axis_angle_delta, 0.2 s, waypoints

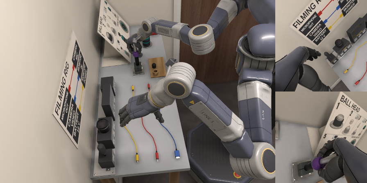R 583 -175 140, 0 0 -100, 90 -44 0, 23, tips 3 27 123, 23 64 125, 4 65 126, -13 60 122, -27 63 110. L 418 397 351, 0 0 -100, -100 0 0, 96, tips 15 12 123, 21 -106 124, 4 -106 125, -13 -107 122, -28 -104 102. Base. Camera 292 782 954, 21 -62 -76, -98 -18 -12

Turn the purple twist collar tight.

right position: 0.0 -0.1 0.1; rotation: -0.06 0.08 -0.99 0.9; gripper: 0.9; thumb: -0.1 0.0 0.0; index: 0.0 -0.1 0.0; middle: 0.0 -0.1 0.0; ring: 0.0 0.1 0.0; little: 0.0 0.0 0.0
left position: 0.0 0.0 0.0; rotation: 0.72 -0.69 0.06 0.1
base: 0.0 0.0 0.0
